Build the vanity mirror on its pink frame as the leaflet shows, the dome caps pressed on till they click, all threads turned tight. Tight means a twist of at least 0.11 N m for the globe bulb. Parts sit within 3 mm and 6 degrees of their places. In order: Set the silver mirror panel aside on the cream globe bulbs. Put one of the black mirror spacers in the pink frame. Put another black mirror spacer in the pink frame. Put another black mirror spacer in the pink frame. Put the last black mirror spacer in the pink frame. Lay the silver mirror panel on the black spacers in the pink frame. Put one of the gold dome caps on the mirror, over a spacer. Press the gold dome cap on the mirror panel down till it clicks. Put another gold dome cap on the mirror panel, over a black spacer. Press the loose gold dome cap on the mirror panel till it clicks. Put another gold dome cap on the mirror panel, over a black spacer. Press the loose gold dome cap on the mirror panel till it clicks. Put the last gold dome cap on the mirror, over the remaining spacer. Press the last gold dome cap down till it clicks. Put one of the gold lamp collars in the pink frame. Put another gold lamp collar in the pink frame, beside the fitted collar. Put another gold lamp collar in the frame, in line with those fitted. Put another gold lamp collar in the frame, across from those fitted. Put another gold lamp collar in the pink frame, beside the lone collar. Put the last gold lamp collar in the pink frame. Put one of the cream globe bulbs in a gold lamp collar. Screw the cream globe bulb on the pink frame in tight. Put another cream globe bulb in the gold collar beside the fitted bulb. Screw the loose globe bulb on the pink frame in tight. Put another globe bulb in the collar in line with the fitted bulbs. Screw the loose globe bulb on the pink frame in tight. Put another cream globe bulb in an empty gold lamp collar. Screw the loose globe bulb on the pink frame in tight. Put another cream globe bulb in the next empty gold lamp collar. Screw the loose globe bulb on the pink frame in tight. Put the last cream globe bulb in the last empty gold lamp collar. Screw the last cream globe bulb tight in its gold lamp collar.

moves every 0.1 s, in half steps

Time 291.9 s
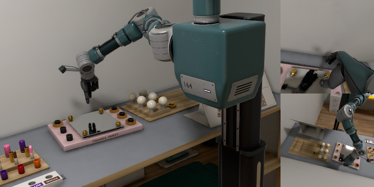C519 R435637654500600500490500599060t514509625i524584626m507584625r490540566l479539559e513548618

R610494567500520500500
R610498565500520500500
R608498566500522500500
R610498567501522498500
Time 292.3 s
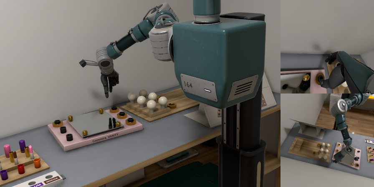C519 R460636670499600500506501600060t514509625i524584626m507584625r490540566l479539559e527545619

R608500566501520498500
R610502565501520498500
R608502566500520500500e540518496
R608504566500520500500
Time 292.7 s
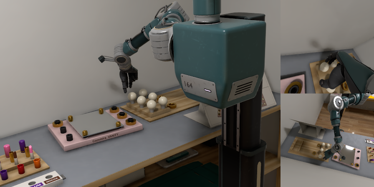C519 R482636684500600500521500598060t514509625i524584626m507584625r490540566l479539559e537546618

R608508566500520500500
R608510564502520501500
R607516563502520501500
R603522560501520498500
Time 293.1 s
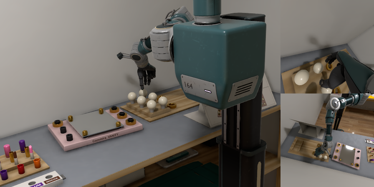C519 R503639698499600500534501594060t514509625i524584626m507584625r490540566l479539559e543551617

R594526557501518498500
R575534545501516498500
R554542533502510501500
R532546518502506501500
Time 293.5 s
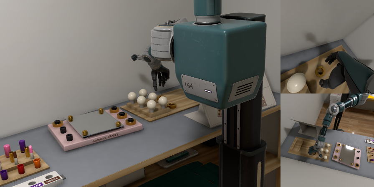C519 R519644708500600499544501590060t514509625i524584626m507584625r490540566l479539559e541562617

R515540506
R501526498
R498510495
hold
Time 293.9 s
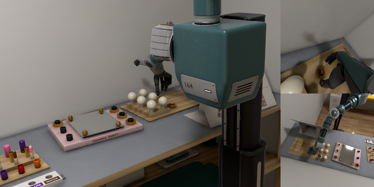C519 R521652710499600500545500589060t514509625i524584626m507584625r490540566l479539559e539568616

hold
hold
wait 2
R496498492
hold
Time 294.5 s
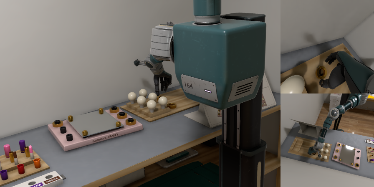C519 R521652710499600500545500589060t514509625i524584626m507584625r490540566l479539559e539568616

R498496493
hold
hold
hold
R500512494
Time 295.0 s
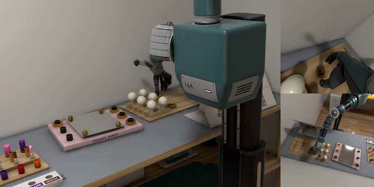C519 R521652710499600500545500589060t514509625i524584626m507584625r490540566l479539559e539568616

R500526494
R500534496
R498532495
R498524495
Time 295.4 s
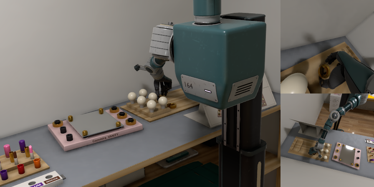C519 R521659710499600500545500589060t514509625i524584626m507584625r490540566l479539559e536574616

R498514493
R500504494
R502500494
hold
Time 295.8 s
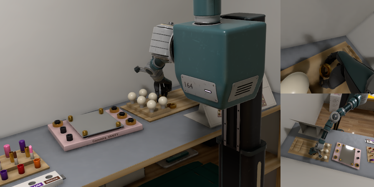C519 R521660710499600500545500589060t514509625i524584625m507584625r490540566l479539559e535576615

hold
Rt501502500i500497500m500498501
Rt501504500i500495500m500495501
Rm500495500
Rt500504500i500495500m500495500
Rt500504500i500495500m500495500
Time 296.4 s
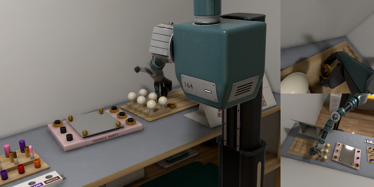C519 R521660710500600500545500589053t515512625i524579626m507581625r490540566l479539559e535576615

Rt500504500i500495500m500495500
Rt500504500i500495500m500495500
Rt500504500i500494500m500495500
Rt500504500i500497500m500495500
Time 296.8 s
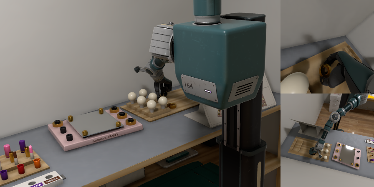C519 R521660710499600500545500589044t515516625i524574626m507575625r490540566l479539559e535576615

Rt500500499i499500500m500498500
Rt500505499i499497499
Rt500510499i499495499m499497499r500500498l500501498
R498496493t501513498i500493498m499495498r500500497l501500497
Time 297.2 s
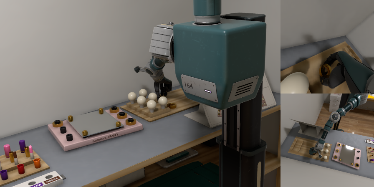C519 R521660710499600500545500589042t515517624i524573625m507574625r490540565l479539559e535576615

R498484493i500494499l501500497
R500468494t501512498i499493499m500494499r500500497l501500497
R500446494r500500497
R493430489500498500500l500500498
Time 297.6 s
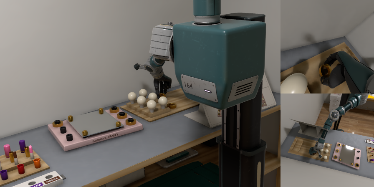C519 R521655710499600500545500589041t515518624i524573625m506574625r490540561l479539555e538571616

R473424471500494500500r500501497l500500498
R448428451500490500500
R426442430500486500500r500501497l500501498
R411458419500482500500
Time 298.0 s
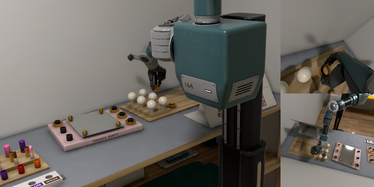C519 R512641701500600500539500592041t515517624i524573625m506574625r490541558l479540553e546555616

R403474412500480500500e480430503
R399484411500480500500m500494498r500501499l500501499e450424507
R400494409498480499500e445436505
R400500407497480501500e456470505
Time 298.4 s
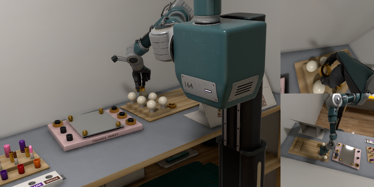C519 R492638684500600500526500597041t515517624i524573625m506574625r490542557l478541552e539541616

R403498410497480501500r499501499l500501499e462488505
R403498410500480500500e462498505
R401498410500480500500
R400500409500478500500
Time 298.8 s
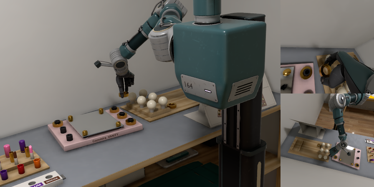C519 R473638666500600500512500599041t515517624i524573625m506574625r490543556l478542551e532538617

R401500412500478500500
R401500410500480500500
R401498410500480500500e441520504
R401498410498480499500
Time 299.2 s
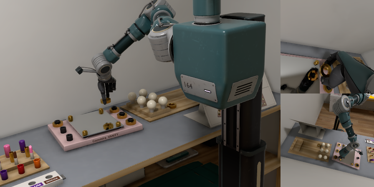C519 R453638648500600500498500600041t515517624i524573625m506574625r489543556l478542551e521540618

R401500412499480502500
R401502412500480500500
R401502412500480500500
R403504412500480500500
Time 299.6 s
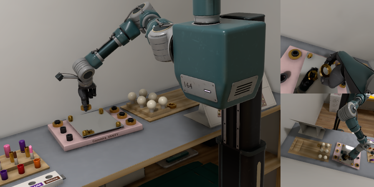C519 R435638633500600500485500599041t515517624i524573625m506574625r489543556l478542551e506544617

R410508415500480500500
R418512422499482502500
R431520438499486502500
R447526452500490500500
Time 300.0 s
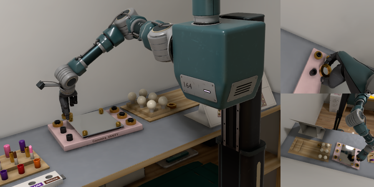C519 R417641616500600499472501596041t515517624i524573625m506574625r489543556l478542551e491548613

R472532472500494500500
R491530490
R503518499
R504506500
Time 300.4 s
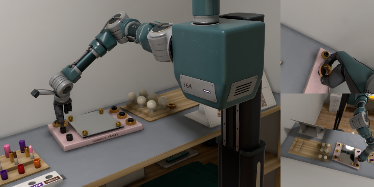C519 R411647612500600499469501595041t515517624i524573625m506574625r489543556l478542551e485550610

hold
hold
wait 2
R502498501t500512499
R503498503
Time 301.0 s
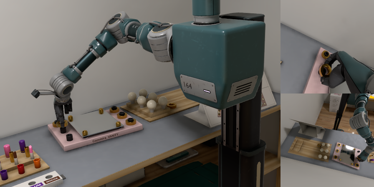C519 R412647612500600499469501595041t515517624i524573625m506573625r489543556l478542551e485550610

hold
hold
hold
R503512499
R500526500
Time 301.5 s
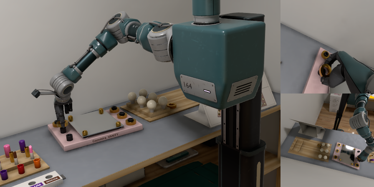C519 R412648612500600499469501595041t514517625i524572625m506573625r489543556l478542551e484550610

R500536500
R502534501
R503524499
R503514499
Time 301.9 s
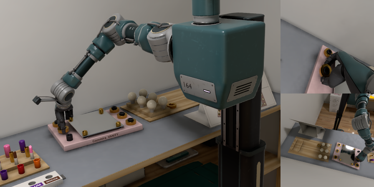C519 R412655613500600499469501595041t514517625i524572625m506573625r489543556l478542551e481552608

R503506499
hold
hold
Rt501509498i500495499m500496499
